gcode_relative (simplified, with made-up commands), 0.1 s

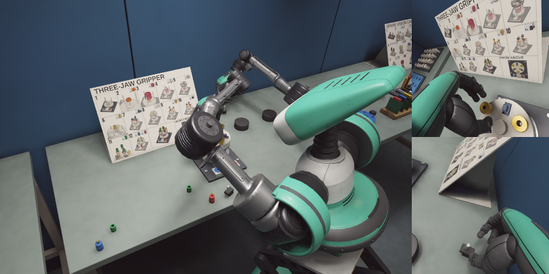R 667 -335 77, -16 13 -98, 64 77 0, 17, tips 15 24 125, 15 69 125, 6 44 74, -10 40 66, -22 39 59. L 523 -31 173, 0 -1 -100, -90 -43 0, 35, tips 16 -21 124, 24 -72 125, 6 -72 125, -10 -40 66, -22 -39 59. Base. Camera -61 700 840, 49 -61 -62, -77 -64 2

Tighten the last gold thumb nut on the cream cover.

T2 G91 G1 X0.5 Y2.7 Z-0.8 A-0.2 B0.0 C7.1 S35.3
